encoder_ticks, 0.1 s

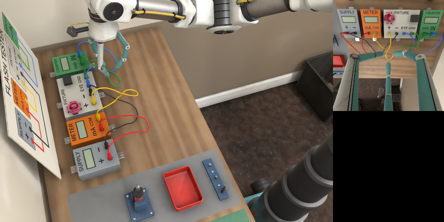R joints 23 39 -5 99 43 -116 128, 507 -478 212, 0 0 -100, -46 -89 0, 36, tips 0 -24 199, 21 12 199, -21 12 200. Torso joints 525. Base. Camera 577 194 981, -21 -51 -84, -95 31 5
2304,2496,1994,3173,2535,730,3501,36,0,-24,199,21,12,199,-21,12,200,525,0,0,2048

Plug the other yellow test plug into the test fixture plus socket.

done
